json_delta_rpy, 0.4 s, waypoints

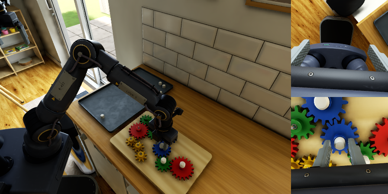R 37 -671 975, 0 -1 -100, -71 -71 0, 32. L 378 -16 1287, 0 0 -100, 0 -100 0, 110. Base. Camera -381 -611 1627, 74 1 -67, -1 -100 -2

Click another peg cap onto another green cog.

{"right": {"position": {"x": 14.1, "y": 2.1, "z": 21.5}, "rotation": {"roll": 0.1, "pitch": 0.0, "yaw": 0.0}}, "left": {"rotation": {"roll": -0.1, "pitch": -0.1, "yaw": 0.0}}, "base": {"forward": 0.1, "left": 0.0, "turn_left": 0.0}}
